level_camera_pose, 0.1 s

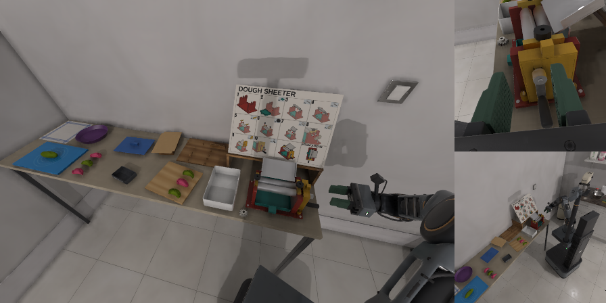R 381 523 317, -93 17 31, 31 -6 95, 40. Base. Head 33 44. Camera 669, 0 69 72, 100 0 0
R595631329407517531531494595040 B500500500 E500500

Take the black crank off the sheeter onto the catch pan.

R597634331406502533533499595040
